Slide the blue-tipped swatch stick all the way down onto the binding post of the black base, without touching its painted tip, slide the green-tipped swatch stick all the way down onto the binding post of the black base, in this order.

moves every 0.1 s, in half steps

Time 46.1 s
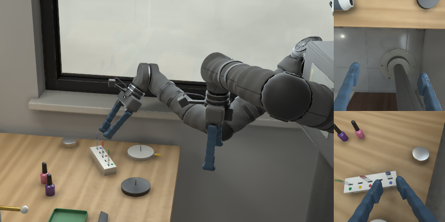C526 R454730682443577473458500591030e552700646 L541692584500600500524500597124e566610506

hold
hold
R500500502
R496504500
R486520495
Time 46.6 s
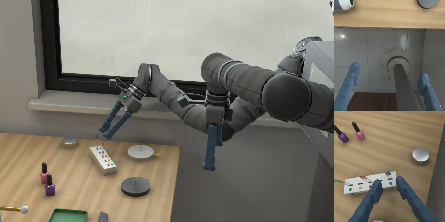C526 R454730682442577473458500591030e553700646 L541692584500600500524500597124e566610506

R475536490
R469544488
R471540488
R479530491
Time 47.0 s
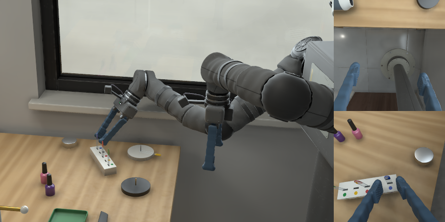C526 R450736681442577473458500591030e552699646 L541692584500600500524500597124e566610506

R484520493
hold
hold
hold
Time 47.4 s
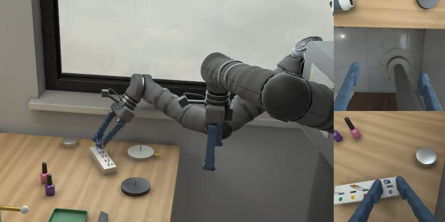C526 R448738680442577473458500591030e551698646 L541692584500600500524500597124e566610506

R500502500500500500470
hold
hold
R500500500
hold
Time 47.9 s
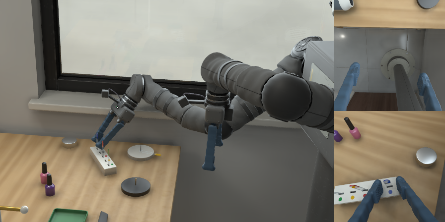C526 R448739680442577473458500591030e551699646 L541692584500600500524500597124e566610506

hold
hold
hold
R500496500
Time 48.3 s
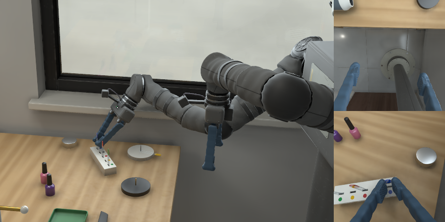C526 R448739680442577473458500591010e551698646 L541692584500600500524500597124e566610506

R500486500
R500472500
R500454500
R500446500
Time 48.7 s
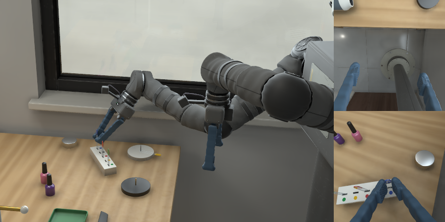C526 R448735680442577473458500591010e551698646 L541692584500600500524500597124e566610506

R500456500
hold
hold
hold
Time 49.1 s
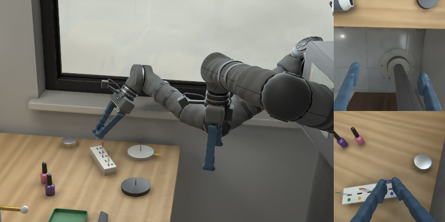C526 R448730680442577473458500591010e550696646 L541692584500600500524500597124e566610506

hold
R512490493504486496500e501508516
R525482483508472492500
R540478466513458491500
R549478449515454491500
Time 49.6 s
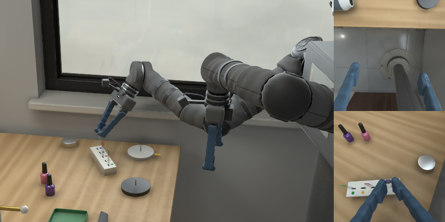C526 R451727677447580470448498585010e550697648 L541692584500600500524500597124e566610506

R558482431517452491500
R563486418518452493500
R566490408518452493500e532538494
R566494402520452495500e536542494
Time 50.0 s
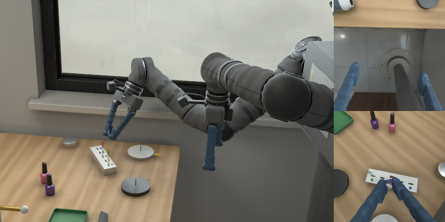C526 R461725666459585467427492568010e554702648 L541692584500600500524500597124e566610506

R566500402522454495500e538544494
R564502402524454497500e538540494
R560506405526456500500e538538494
R556506409528458500500
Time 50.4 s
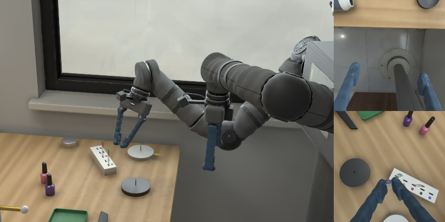C526 R470724652467589469414485549010e560709646 L541692584500600500524500597124e566610506

R551508415530458500500
R549510421532460502500
R544512431534462502500
R540514436534464502500
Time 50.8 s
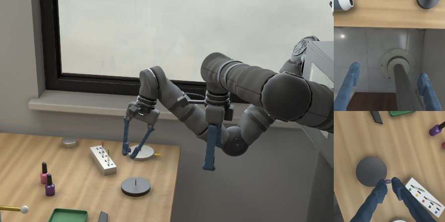C526 R480726637472594480405477522010e565714645 L541692584500600500524500597124e566610506

R533514444536464500500e511514515
R529514450536464500500
R527514456536466500500
R524514461538468500500
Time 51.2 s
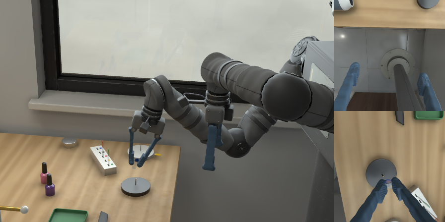C526 R485728629474596495404474498010e567715647 L541692584500600500524500597124e566610506

R520516467538468500500
R518516473540468500500e514502471
R513514479540470500500e528502440
R513514481540470500500e532502432
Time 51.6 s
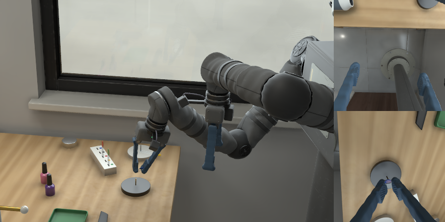C526 R488730624473596509406476478010e568716644 L540692584500600500524500597124e566610506

R511512485542472501500
R509514489542472501500
R506514492542472499500
R504514494542472499500
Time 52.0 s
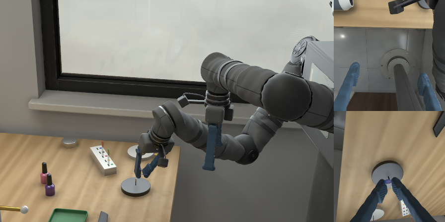C526 R490733622470591529412484456010e572716638 L541692584500600500524500597124e566610506

R502514496542472499500e502504504
R502514498540474498500e502504508
R500516500532480498500e504504506
R500518500e508504498
